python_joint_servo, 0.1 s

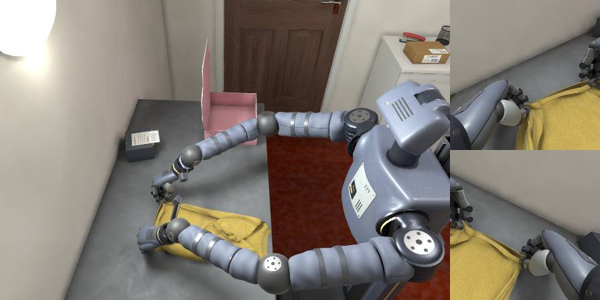R joints 69 28 -75 59 59 -43 43, 747 -165 818, 6 27 -96, 100 -5 5, 0, tips 15 44 123, 22 56 126, 4 55 124, -12 51 122, -27 53 109. L joints 79 7 -95 42 72 -36 48, 758 2 824, 3 -30 -95, -100 5 -5, 0, tips 15 -45 122, 22 -58 125, 5 -53 124, -13 -51 121, -28 -53 109. Torso joints 634. Base. Camera 523 635 1879, -1 -71 -70, -100 0 1
right.servo_j([1.209, 0.487, -1.317, 1.028, 1.028, -0.756, 0.757])
right.gripper.move(0.000)
right.move_thumb(0.015, 0.044, 0.123)
right.move_index(0.022, 0.056, 0.126)
right.move_middle(0.004, 0.055, 0.124)
right.move_ring(-0.012, 0.051, 0.122)
right.move_little(-0.027, 0.053, 0.109)
left.servo_j([1.375, 0.116, -1.659, 0.738, 1.253, -0.636, 0.842])
left.gripper.move(0.000)
left.move_thumb(0.015, -0.045, 0.122)
left.move_index(0.022, -0.058, 0.125)
left.move_middle(0.005, -0.053, 0.124)
left.move_ring(-0.013, -0.051, 0.121)
left.move_little(-0.028, -0.053, 0.109)
torso.move(0.634)
base.move(0.000, 0.000, 0.000)

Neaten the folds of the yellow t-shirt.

right.servo_j([1.208, 0.486, -1.317, 1.026, 1.029, -0.755, 0.757])
right.move_thumb(0.016, 0.047, 0.122)
right.move_index(0.021, 0.052, 0.124)
left.servo_j([1.376, 0.128, -1.660, 0.741, 1.251, -0.643, 0.828])
left.move_thumb(0.017, -0.055, 0.118)
left.move_index(0.021, -0.047, 0.121)
left.move_middle(0.005, -0.052, 0.123)
